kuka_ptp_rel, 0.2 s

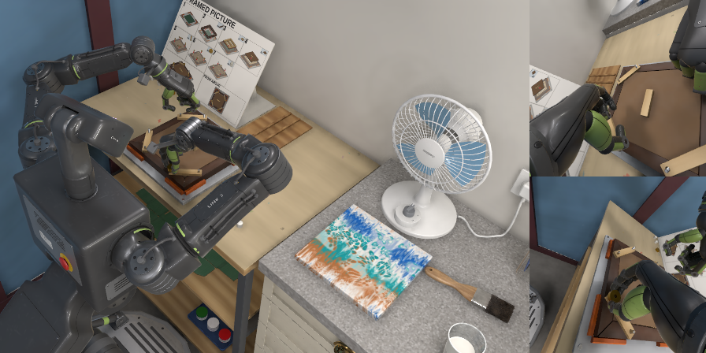R joints 119 12 -109 109 101 -35 21, 354 119 65, -1 -1 -100, 24 97 -1, 17, tips 15 29 124, 24 61 125, 6 61 126, -10 40 61, -21 40 55. L joints 92 62 -73 102 99 -71 -7, 491 241 115, 0 0 -100, -68 73 0, 17, tips 16 -24 107, 17 -70 108, 6 -43 74, -10 -40 66, -21 -39 60. Torso joints 270. Base. Camera -358 -825 1191, 55 46 -70, 70 -71 8

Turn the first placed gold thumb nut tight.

R: PTP_REL {A1 5.66, A2 -3.13, A3 -3.03, A4 3.58, A5 -12.87, A6 -0.89, A7 28.33}
R: GRIP(1.9)
R: SET_ring({ring_x 0.1, ring_y 0.0, ring_z -1.7})
R: SET_little({little_x 0.0, little_y 0.6, little_z -1.3})
L: PTP_REL {A1 0.13, A2 -0.13, A3 0.03, A4 -0.13, A5 0.03, A6 -0.15, A7 0.04}
L: GRIP(17.9)
SET_torso({t1 -1.1})
